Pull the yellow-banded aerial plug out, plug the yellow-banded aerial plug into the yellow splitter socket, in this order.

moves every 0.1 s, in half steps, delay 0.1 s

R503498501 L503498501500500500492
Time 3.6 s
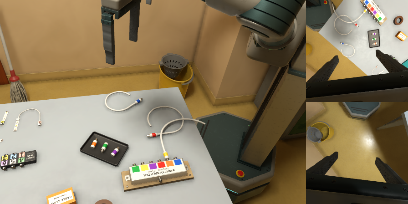C544 R510622546500600500460500408128e570569605 L485606405500600500460500408128e559549365

L514508492500506500500
L529522476500514500486
L548540456500524500500
L562554439500532500500
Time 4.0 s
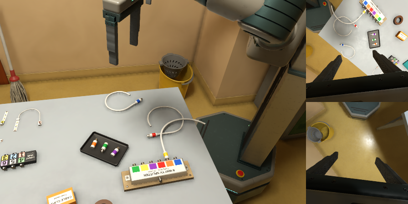C544 R510622546500600500460500408128e570569605 L487608403500600500457500410106e560551363

L565558435500534500487
L556550448500530500500e521624440
L541538464500522500500e506610460
L532528474497516499500e497592475
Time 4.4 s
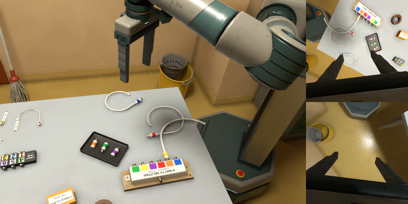C544 R510622545500600500460500408128e570569605 L496617393499600501442500419093e566569351

L529524476497514499500e497576484
L527524477497514499500e499568487
L525522478499514498500e508548488
L527524477499514498486e523516487
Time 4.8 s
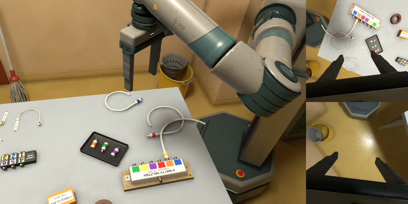C544 R510622546500600500460500408128e570569605 L500621390499600500435500424093e567584347

L536534468499520498500e564458482
L550550455498526501500e596422480
L560564444498532501486e614402485
L569582435500538500500e615420487
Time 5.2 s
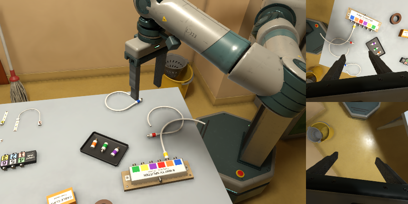C544 R510622546500600500460500408128e570569605 L505628384500600500427500432066e575581344

L571596430500544500486
L570608431502546499500
L565618435500548500486
L557626446500548500500
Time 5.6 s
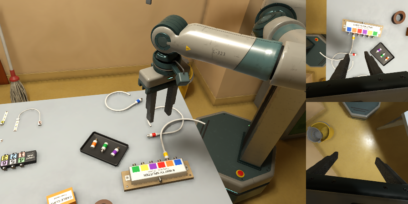C544 R510622546500600500460500408128e570569605 L515644373500600500413500451038e593570342

L546626457500546500497
L533610472500536500500
L521586484500524500500
L510550493
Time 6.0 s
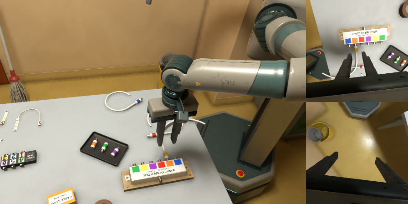C544 R510622546500600500460500408128e570569605 L522663366500600500404500473034e600571341

hold
L503506501
hold
L503498501
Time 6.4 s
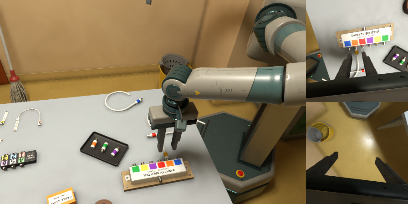C544 R510622546500600500460500408128e570569605 L523668366500600500403500477034e599572341

hold
hold
L503496501
L503494503
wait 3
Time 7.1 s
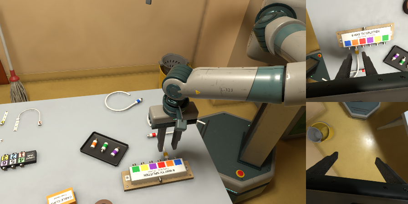C544 R510622546500600500460500408128e570569605 L523668366500600500403500477034e599571341

L504500498500500500495
L505518496
L505540491500500500492
L505558491
L505562496
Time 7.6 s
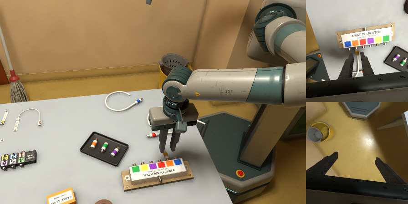C544 R510622546500600500460500408128e570569605 L523670365500600500403500477024e599572341

L504550498
L503534501e488518497
hold
hold
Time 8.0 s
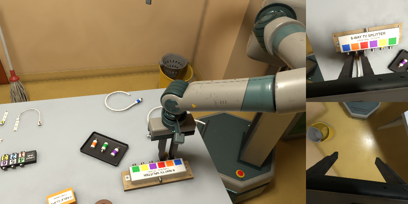C544 R510622546500600500460500408128e570569605 L523679365501600500403501476024e596574341

L503500501
L503498501498500501476
hold
hold
